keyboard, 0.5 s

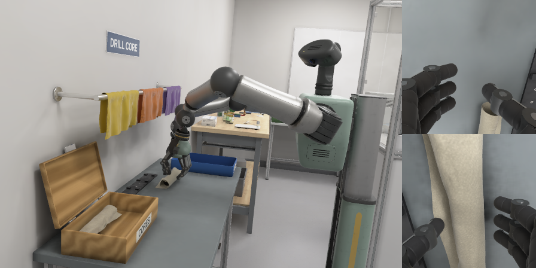R -100 496 1664, -6 100 1, 98 6 -19, 59, tips 0 -39 145, 23 38 147, 0 38 146, -23 38 146. L -78 418 1413, -13 99 3, -97 -13 21, 31, tips 0 25 145, 23 -23 147, 0 -23 146, -23 -23 146. Base. Camera 534, 1 17 98, 100 -7 0

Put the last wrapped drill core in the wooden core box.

R> f6
